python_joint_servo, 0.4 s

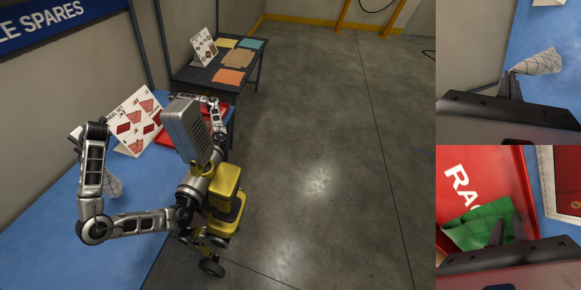R joints 101 65 -104 70 -84 88 -80, 482 -480 24, 1 0 -100, 99 -10 0, 20. L joints 138 41 -80 92 -88 102 -37, 446 197 427, 71 1 -70, -70 -2 -71, 2. Torso joints 313. Base. Camera -219 475 1005, 25 -63 -74, -93 -37 0
right.servo_j([1.769, 1.133, -1.818, 1.224, -1.466, 1.531, -1.392])
right.gripper.move(0.020)
left.servo_j([2.405, 0.717, -1.389, 1.609, -1.539, 1.786, -0.652])
left.gripper.move(0.002)
torso.move(0.313)
base.move(0.000, 0.000, 0.000)

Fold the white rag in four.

right.servo_j([1.829, 1.136, -1.797, 1.205, -1.479, 1.615, -1.207])
right.gripper.move(0.060)
left.gripper.move(0.003)
